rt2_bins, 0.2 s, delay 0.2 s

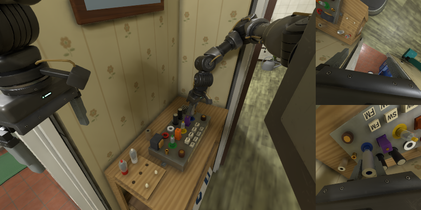R 345 -532 129, 21 -12 -97, 53 85 1, 31. L 559 61 453, 0 0 -100, 0 100 0, 110. Base. Camera 308 203 671, 26 -77 -58, -96 -28 -6

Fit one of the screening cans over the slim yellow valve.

0 136 152 136 129 128 156 254 128 128 128 128 128 128 0 128 128 128
